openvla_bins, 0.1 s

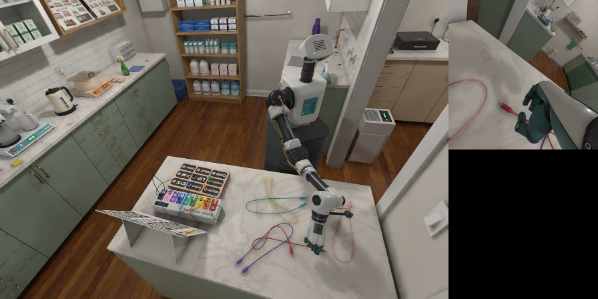R 401 422 939, 9 73 68, -36 66 -66, 6, tips 17 32 107, 18 62 108, 6 43 74, -10 40 66, -22 39 59. Base. Camera 1898, -9 -73 -68

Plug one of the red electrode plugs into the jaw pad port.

131 133 131 128 129 127 16 128 128 128 128 128 128 128 128 128 128 128 128 128 128 128 128 128 128
